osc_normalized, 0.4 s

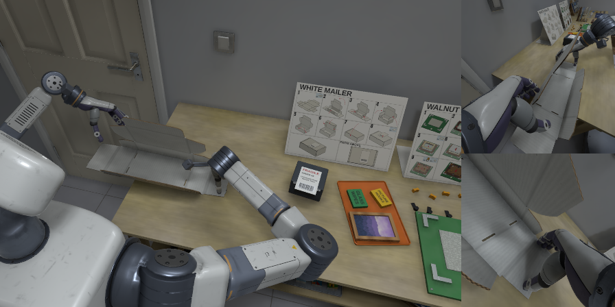R 560 -175 15, 2 1 -100, 96 28 2, 86, tips 15 -7 123, 21 94 126, 4 92 124, -12 96 122, -28 97 106. L 550 172 141, -39 -37 -84, -73 68 4, 67, tips 15 -6 124, 21 -89 125, 4 -87 125, -12 -87 121, -27 -88 109. Base. Camera -140 -375 894, 67 15 -72, 24 -97 2

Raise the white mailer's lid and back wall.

[0.000, 0.000, 0.000, 0.000, 0.000, 0.000, -0.71, 0.000, 0.000, 0.000, 0.000, 0.000, 0.000, 0.000, 0.000, 0.000, 0.000, 0.000, 0.000, 0.000, 0.000, 0.000, -0.124, 0.011, -0.074, 0.136, -0.256, -0.347, -0.44, 0.000, 0.011, 0.000, -0.002, -0.006, -0.001, 0.000, -0.018, 0.000, 0.000, -0.017, 0.000, -0.004, -0.015, -0.006, 0.000, 0.000, 0.000]
